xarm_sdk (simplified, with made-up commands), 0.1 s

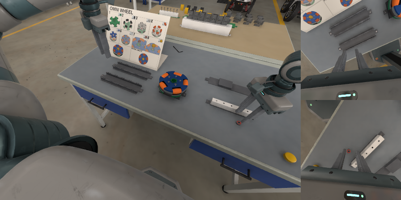R 539 -199 59, 0 0 -100, 86 52 0, 39. L 510 475 184, 0 0 -100, -30 -95 0, 35. Base. Camera 121 34 526, 54 27 -80, 45 -89 0
right.set_servo_cartesian([539.3, -199.0, 59.2, 179.8, -0.2, 121.0])
right.set_gripper_position(262)
left.set_servo_cartesian([509.5, 474.6, 183.8, 179.8, -0.1, -17.7])
left.set_gripper_position(230)
base.move(0.0, 0.0, 0.0)

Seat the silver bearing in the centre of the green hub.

right.set_servo_cartesian([537.2, -212.4, 47.4, 180.0, 0.0, 121.0])
left.set_servo_cartesian([509.9, 474.8, 183.7, 179.8, -0.1, -17.7])
